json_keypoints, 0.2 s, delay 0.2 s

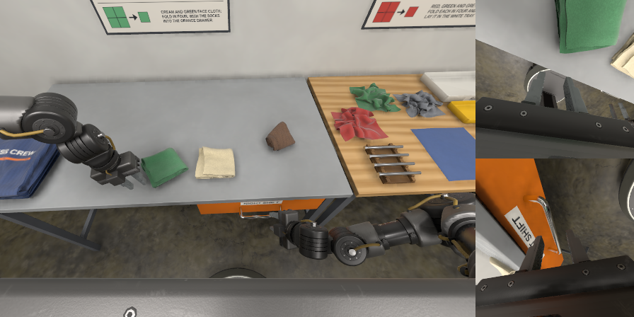R 359 -129 766, 51 34 -79, -83 -4 -55, 39. L 427 320 928, 5 -16 -99, 30 -94 17, 33. Base. Head 0 54. Camera 122 -1 1487, 58 0 -81, 0 -100 0
{"right": {"points": [298.6, -169.9, 861.2, 384.1, -128.1, 782.3, 334.9, -130.7, 749.8]}, "left": {"points": [421.4, 339.2, 1046.0, 434.9, 295.1, 932.1, 419.3, 344.7, 923.3]}, "base": [0.0, 0.0, 0.000], "head": [0.001, 0.950]}

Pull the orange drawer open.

{"right": {"points": [306.2, -167.3, 845.4, 395.5, -122.0, 772.9, 348.5, -124.5, 737.4]}, "left": {"points": [422.0, 339.7, 1045.7, 435.4, 295.6, 931.8, 419.8, 345.2, 922.9]}, "base": [-0.2, 0.0, 0.000], "head": [0.002, 0.949]}
